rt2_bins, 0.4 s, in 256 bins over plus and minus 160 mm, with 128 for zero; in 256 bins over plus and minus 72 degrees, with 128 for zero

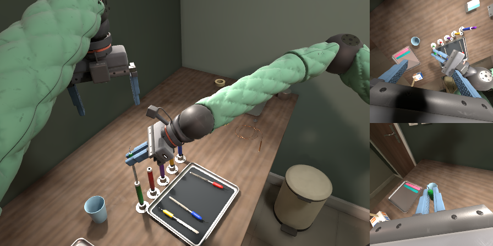R 537 541 243, 15 85 -51, 98 -17 0, 11. L 541 560 426, 0 0 -100, 0 -100 0, 110. Camera 66 532 731, 74 -23 -63, -31 -95 -2

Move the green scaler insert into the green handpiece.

0 129 128 85 128 128 128 255 128 128 128 128 128 128 0
